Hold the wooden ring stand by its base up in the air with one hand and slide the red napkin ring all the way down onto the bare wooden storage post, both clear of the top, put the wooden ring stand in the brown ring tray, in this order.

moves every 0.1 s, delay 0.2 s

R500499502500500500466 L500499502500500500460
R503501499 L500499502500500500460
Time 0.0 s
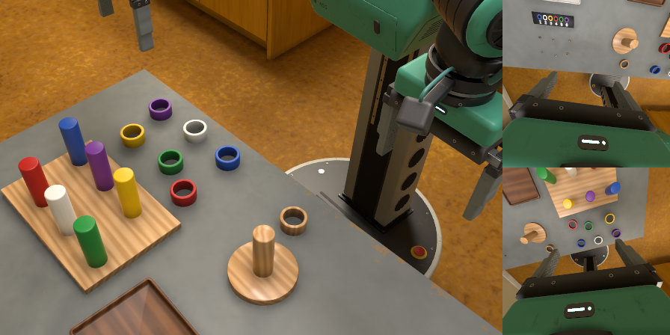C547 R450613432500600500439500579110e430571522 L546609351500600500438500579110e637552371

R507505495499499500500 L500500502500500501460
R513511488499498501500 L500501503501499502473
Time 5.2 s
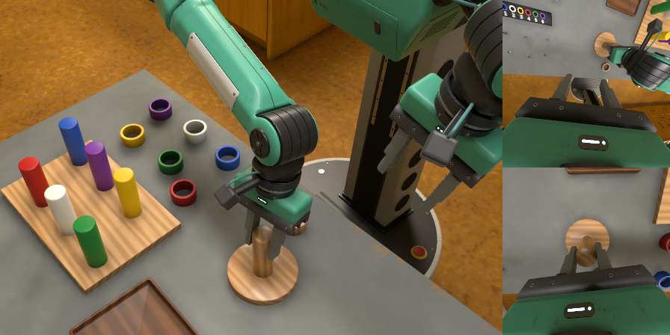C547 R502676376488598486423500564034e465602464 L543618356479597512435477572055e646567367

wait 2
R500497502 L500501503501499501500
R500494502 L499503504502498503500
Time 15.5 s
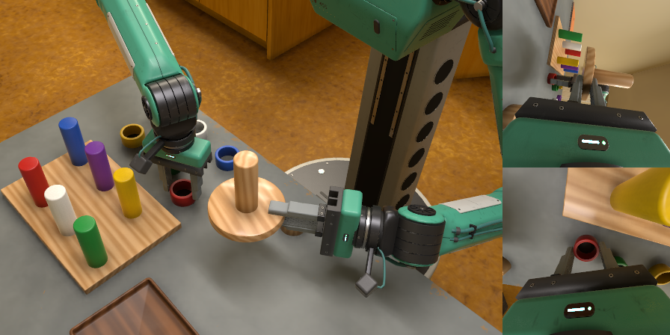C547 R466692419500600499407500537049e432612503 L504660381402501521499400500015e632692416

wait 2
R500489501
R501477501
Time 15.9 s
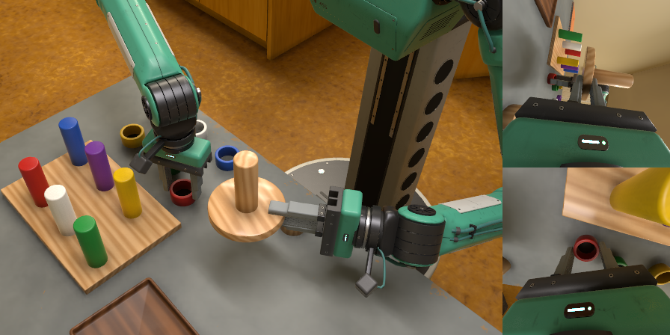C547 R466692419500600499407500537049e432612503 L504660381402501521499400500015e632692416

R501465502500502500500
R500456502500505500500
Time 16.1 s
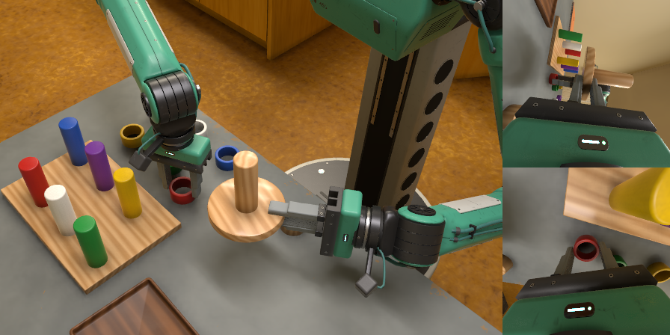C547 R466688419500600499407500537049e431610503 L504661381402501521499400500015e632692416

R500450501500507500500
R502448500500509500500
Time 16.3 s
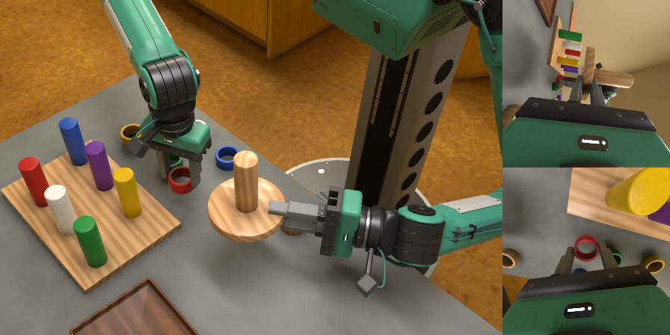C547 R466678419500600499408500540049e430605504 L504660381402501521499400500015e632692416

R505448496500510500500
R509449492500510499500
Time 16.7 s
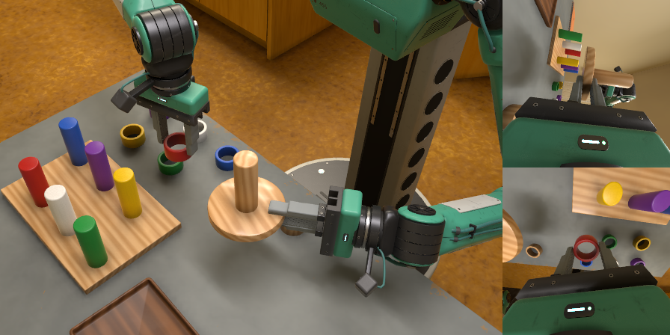C547 R468655417500600499415501553049e431593503 L504660381402501521499400500015e632692416

R516452483500510500500
R516454482500510500500
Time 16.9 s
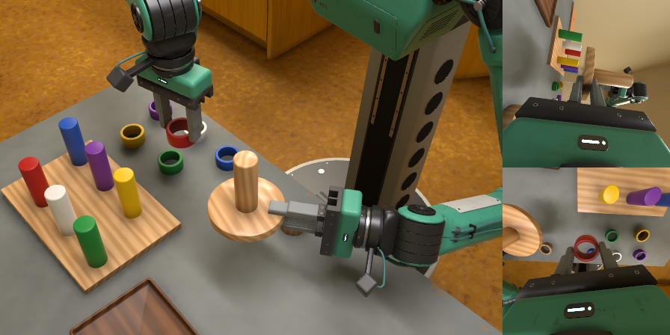C547 R471645413500600499420501560049e434587499 L504660381402501521499400500015e632692416

R519458478500511500500
R524465473500511500500
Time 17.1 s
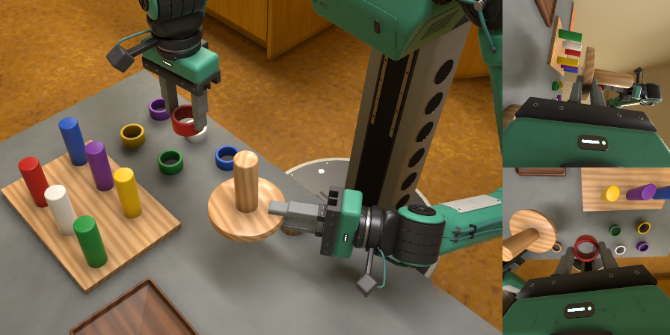C547 R474634409500600499425500566049e438581495 L504661381402501521499400500015e632692416

R529477467500511500500
R531488464500511500500
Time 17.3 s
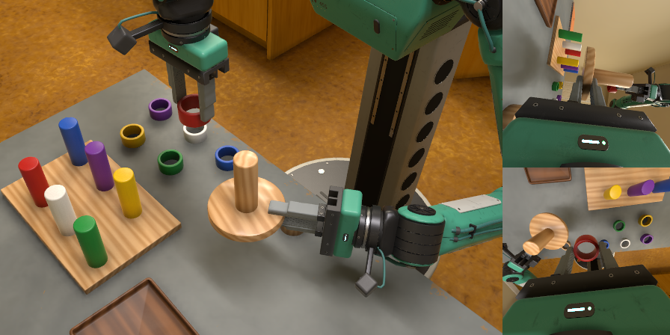C547 R479626403500600500431500572049e443577488 L504660381402501521499400500015e632692416

R530496466499510500500
R526500470499508500500
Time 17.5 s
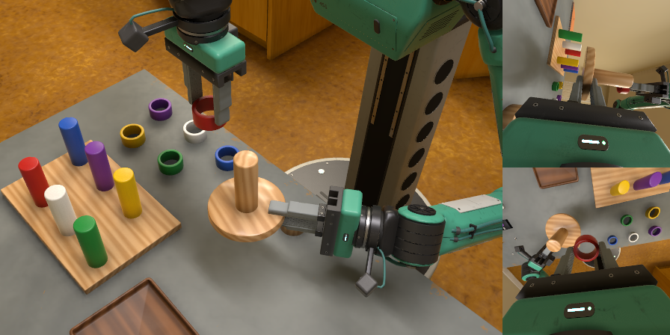C547 R486624394500600501437500578049e451576480 L504661381402501521499400500015e632692416

R518501479499505500500
R511501487499503500500
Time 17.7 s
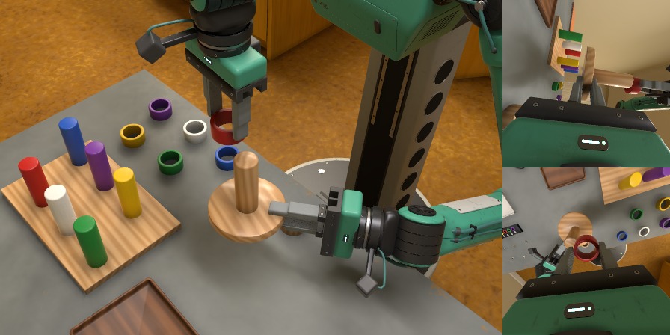C547 R492624387500600501443500582049e458576474 L504661381402501521499400500015e632692416

R505500495499502500500
hold
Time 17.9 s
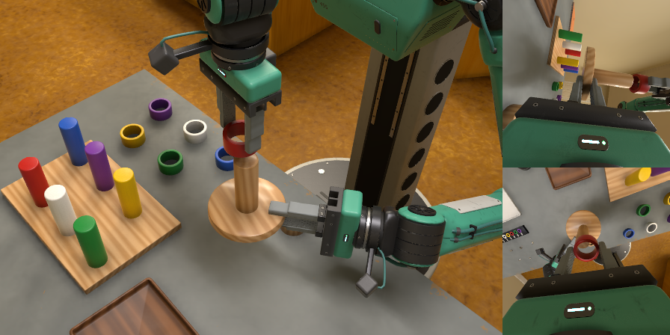C547 R495624384500600500445500583049e461576470 L504661381402501521499400500015e632692416

hold
R501504502499500499500
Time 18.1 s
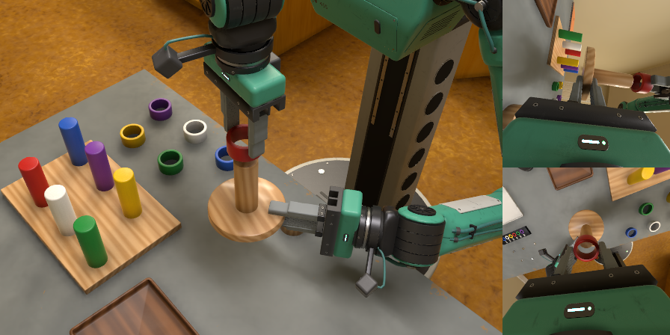C547 R495624383500600500445500584049e462576470 L504660381402501521499400500015e632692416

R501509502500500498500
R500510502
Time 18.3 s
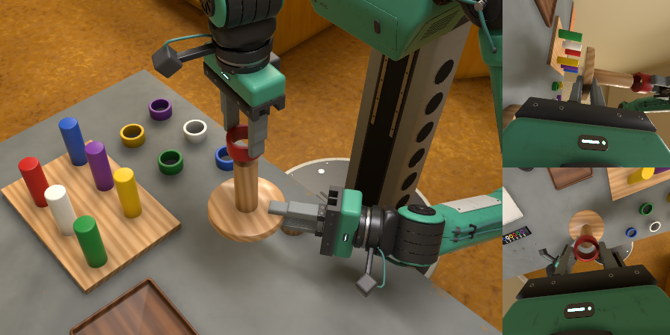C547 R495625383501600499445501584049e461577470 L504660381402501521499400500015e632692416

R500508502
R500507502
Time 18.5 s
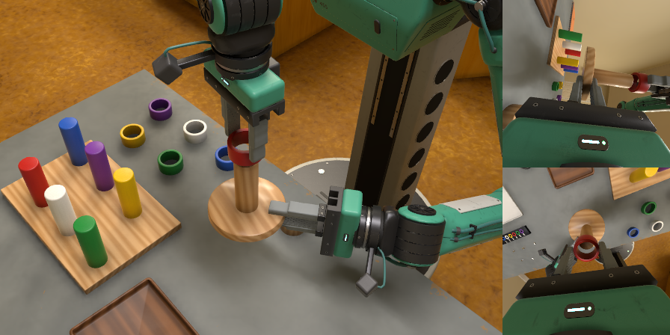C547 R495628383502600500445501584049e461579470 L504661381402501521499400500015e632692416

R500508502 L501498502
R500513502
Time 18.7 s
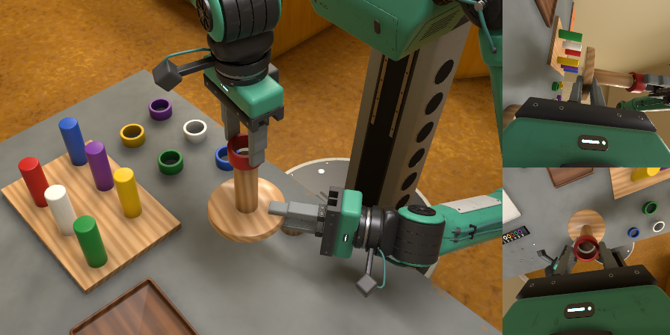C547 R495630383502600500445501584049e460579470 L504661381402501521499400500015e632692416

R500519502
R501524501
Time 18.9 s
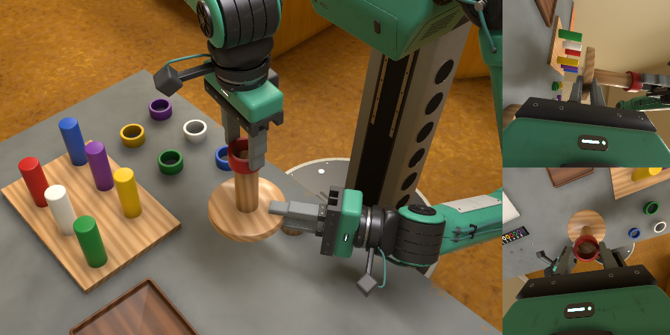C547 R495632383502600500445501584049e460581470 L504660381402501521499400500015e632692417

R501527501499500500500
R501529502e499513497
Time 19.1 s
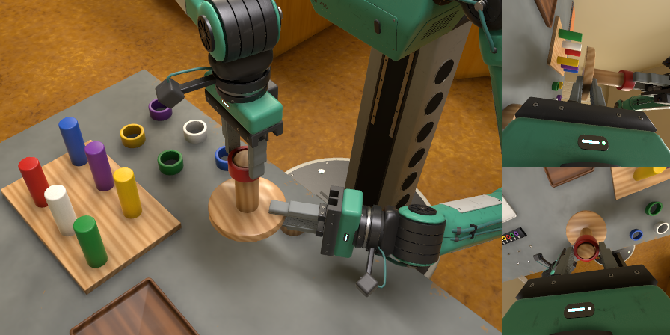C547 R495638383502600500445501584049e459584470 L504660381402501521499400500015e632692417

R500528502
R500523502
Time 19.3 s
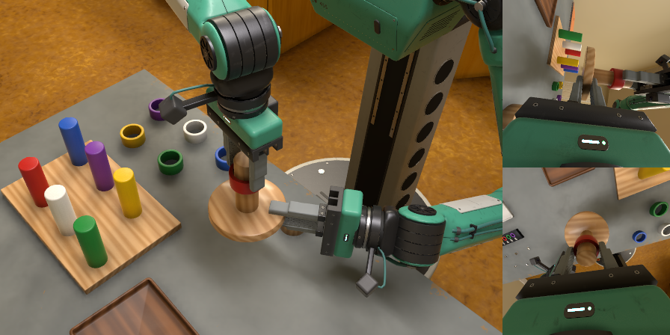C547 R495645383502600500445501584049e459587470 L504661381402501521499400500015e632692416

R500517502
R501511501
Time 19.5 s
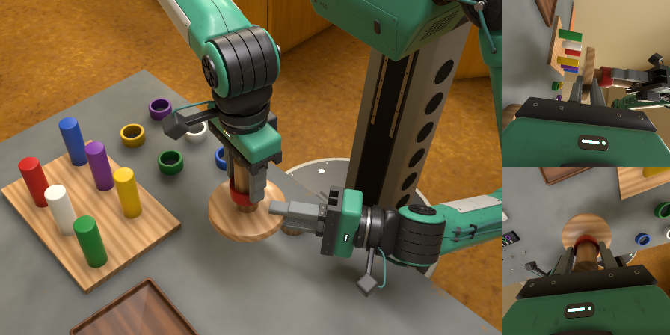C547 R495650383502600499445502584049e458589469 L504660381402501521499400500015e632692416

R501507501
R500503502
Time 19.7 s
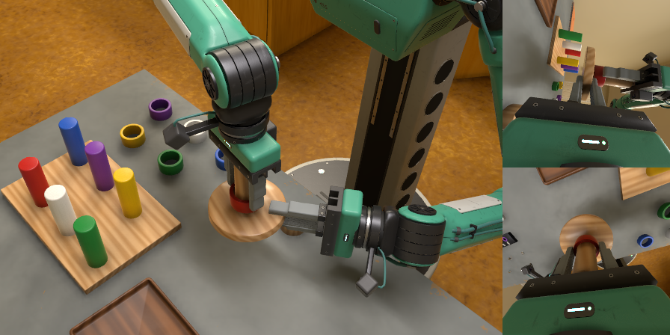C547 R495653383502600499445502584049e458591469 L504660381402501521499400500015e632692416

R500500502
hold
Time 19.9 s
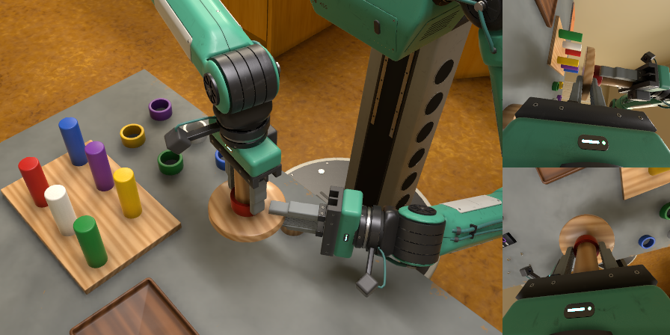C547 R495654383502600499445502584049e458591469 L504661381402501521499400500015e632692416

hold
R500500502500500500511
hold
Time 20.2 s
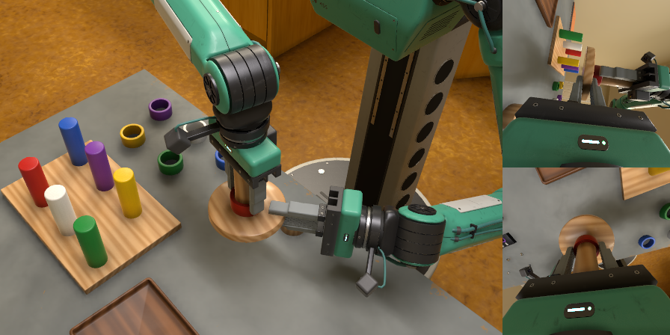C547 R495654383502600499445502584049e458591469 L504661381402501521499400500015e632692416

hold
hold
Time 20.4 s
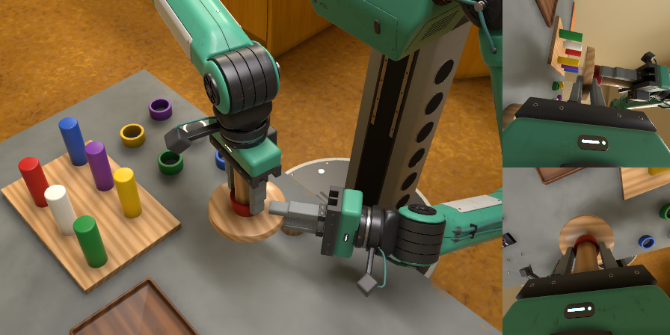C547 R495654383502600499445501584058e458591469 L504661381402501521499400500015e632692416

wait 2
R501496501499500501500
R500492501498500502500
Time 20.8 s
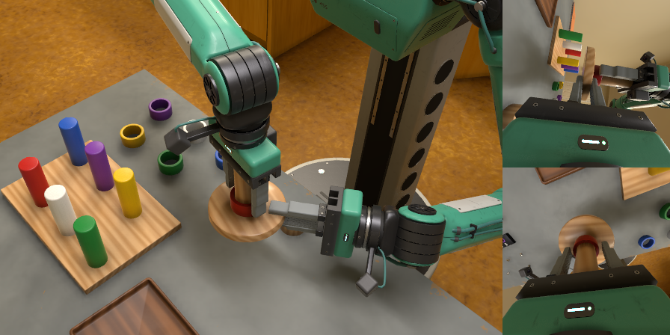C547 R495654383502600500445501584060e458591469 L504661381402501521499400500015e632692416

R500489501497500505500
R499490501494500509500
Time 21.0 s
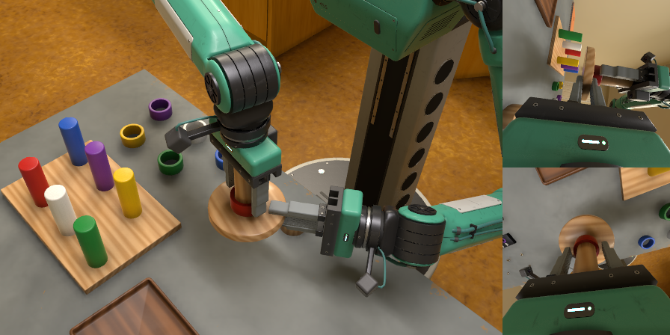C547 R495653383500600498445502584060e458590469 L504660381402501521499400500015e632692416

R499490501492500512500
R499490501491500513500
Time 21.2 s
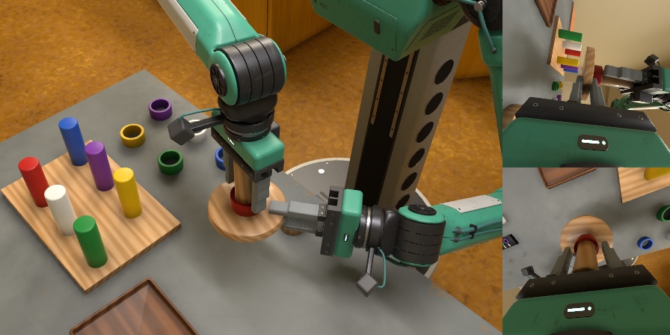C547 R495651383494600494445501584060e458587470 L504660381402501521499400500015e632692416

R499490501491500514500
R499490501491500514500
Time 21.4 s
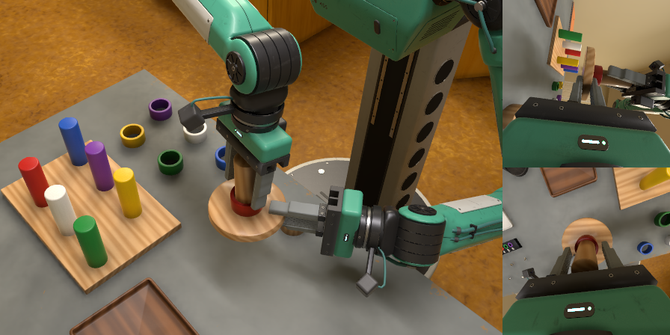C547 R495649383484598488445501584060e459583470 L504660381402501521499400500015e632692416

R499490501491500514500
R499489501491500514500
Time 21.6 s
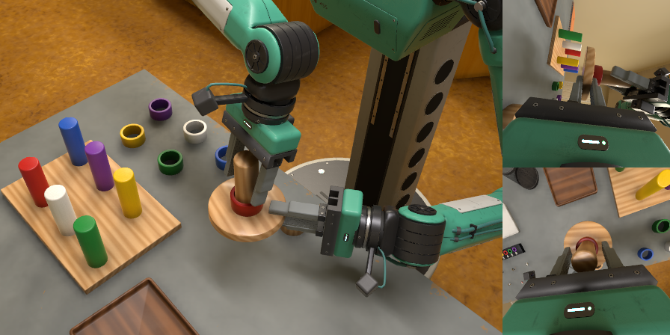C547 R494647383473594481445501584060e460579471 L504660381402501521499400500015e632692416

R499489501492500512500
R499491501494500510500
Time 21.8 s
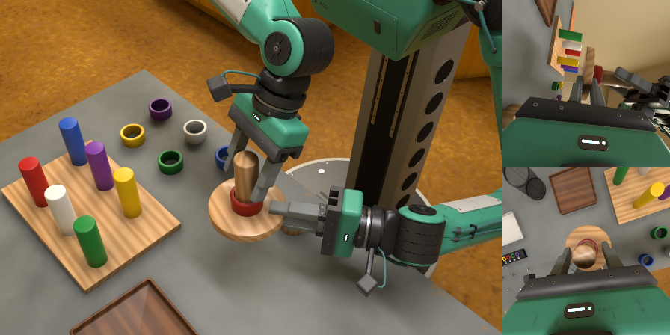C547 R494645383463590475445501583060e462575471 L504660381402501521499400500015e632692416

R500494501495500508500
R500496501497500505500
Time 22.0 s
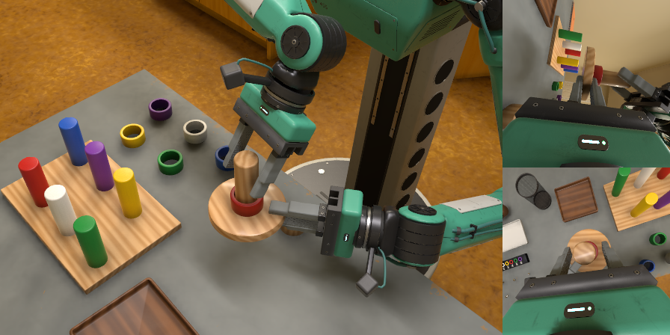C547 R494643383456585471445500583060e464572470 L504660381402501521499400500015e632692416

R500497502499500502500
hold
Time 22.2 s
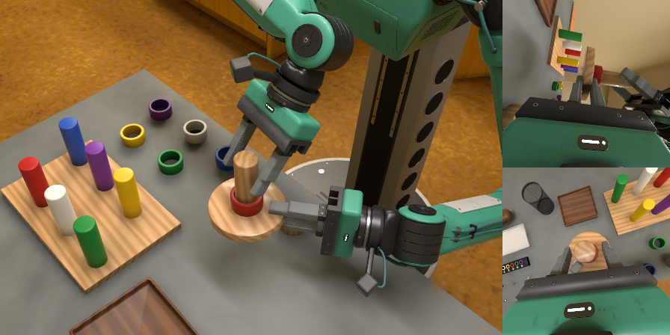C547 R494642382453582469445500583060e465570470 L504660381402501521499400500015e632692416

hold
hold
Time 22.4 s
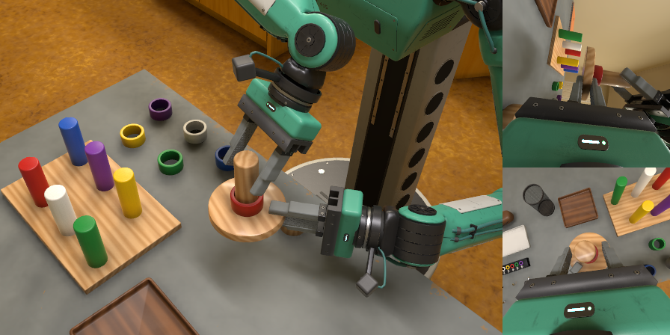C547 R494642382452582468445500583060e465570470 L504660381402501521499400500015e632692416

R500499501499500500460
R500499501499500500460
R500499502500500500460
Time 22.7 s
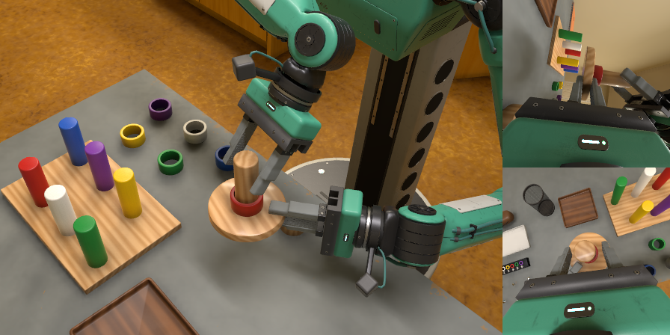C547 R494642382453582468445500583058e465570470 L504660381402501521499400500015e632692416

R500499502500500500490
R500499502500500500490
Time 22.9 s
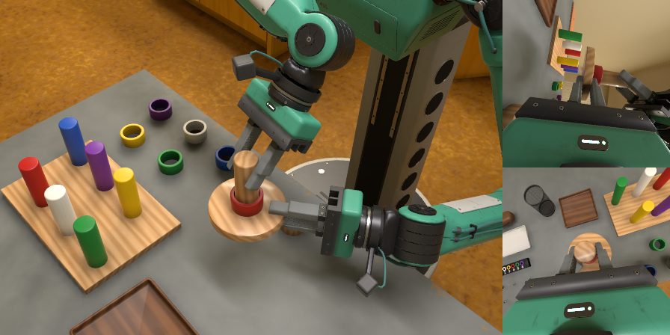C547 R494642382452582468445501583034e465570470 L504660381402501521499400500015e632692416

R500499502500500500490
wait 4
L500498501500500501540
hold
